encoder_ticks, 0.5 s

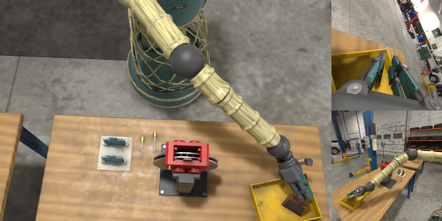R joints 101 -15 37 53 43 22 68, 1056 297 92, 82 33 -47, 57 -59 58, 20. Torso joints 546. Base. Camera 1100 -262 1435, -35 8 -93, 23 97 -1
3194,1880,2466,2649,2535,2301,2827,20,546,0,0,2048

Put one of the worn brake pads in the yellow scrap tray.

3261,1896,2496,2754,2531,2346,2850,28,546,0,0,2048
